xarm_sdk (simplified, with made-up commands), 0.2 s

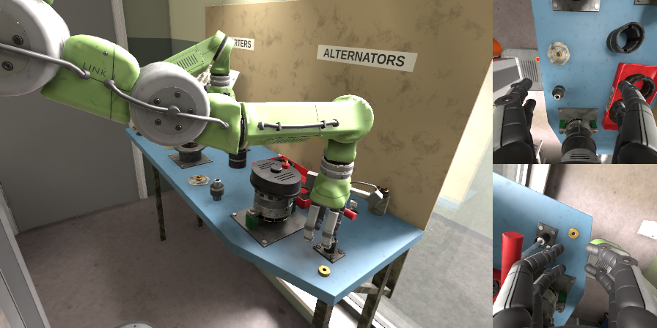R 491 -302 108, 0 1 -100, -91 -40 0, 31, tips 18 -23 147, 18 24 146, -18 23 147, -18 -23 146. L 506 160 196, 0 0 -100, 100 0 0, 126, tips 19 74 147, 18 -73 147, -18 -73 147, -18 74 147. Base. Camera 64 -592 500, 54 73 -43, 82 -58 4
right.set_servo_cartesian([490.6, -302.4, 108.3, 179.9, 0.4, -66.1])
right.set_gripper_position(210)
right.move_thumb(18.5, -23.4, 146.6)
right.move_index(18.4, 23.7, 146.4)
right.move_middle(-18.4, 23.5, 146.6)
right.move_ring(-18.4, -23.1, 146.4)
left.set_servo_cartesian([506.1, 160.0, 195.6, -179.9, 0.2, 89.7])
left.set_gripper_position(850)
left.move_thumb(18.8, 74.0, 147.1)
left.move_index(18.4, -73.2, 146.6)
left.move_middle(-18.4, -73.2, 147.1)
left.move_ring(-18.4, 73.7, 146.9)
base.move(0.0, 0.0, 0.0)

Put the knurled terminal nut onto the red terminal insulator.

right.set_servo_cartesian([491.5, -302.4, 56.3, 180.0, 0.0, -65.6])
right.set_gripper_position(208)
right.move_thumb(18.5, -23.9, 146.6)
right.move_index(18.4, 23.4, 146.4)
right.move_middle(-18.4, 23.2, 146.6)
right.move_ring(-18.4, -23.0, 146.5)
left.set_servo_cartesian([507.0, 160.2, 195.0, -179.8, 0.2, 89.7])
left.move_thumb(18.7, 74.4, 146.7)
left.move_index(18.4, -73.2, 147.0)
left.move_middle(-18.4, -73.2, 147.2)
left.move_ring(-18.4, 74.7, 146.9)
